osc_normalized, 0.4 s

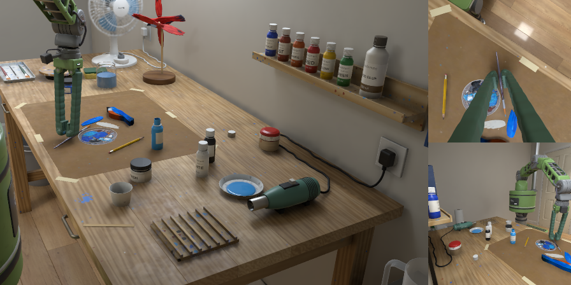R 455 586 38, -11 -9 -99, -64 77 0, 9. Camera 122 -788 641, 48 77 -42, 86 -51 5

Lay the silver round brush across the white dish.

[-0.004, -0.008, -0.078, 0.000, 0.000, 0.013, 0.86]
